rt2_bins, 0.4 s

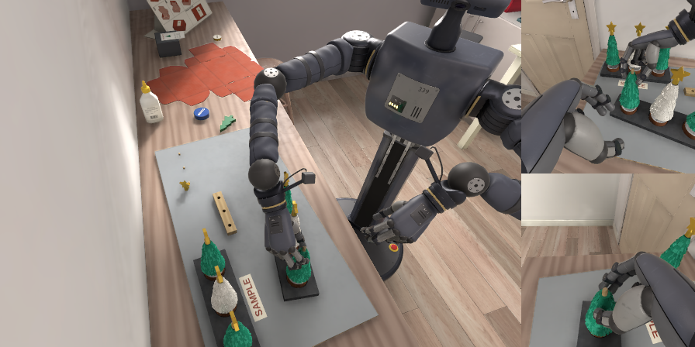R 652 30 180, -29 41 -86, 83 56 -1, 27, tips 15 23 125, 24 63 125, 6 67 125, -10 41 64, -21 40 58. L 503 123 239, 7 -53 -85, -100 -8 -3, 43, tips 15 -18 124, 24 -75 125, 6 -76 125, -9 -40 66, -22 -39 59. Base. Camera 986 184 883, -49 -43 -75, -67 74 1

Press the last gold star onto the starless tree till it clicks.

0 138 107 156 128 128 128 140 128 125 128 128 137 128 128 134 128 128 128 128 128 128 129 128 128 128 128 128 128 140 128 128 128 128 128 128 128 128 128 128 128 128 128 128 128 128 128 128
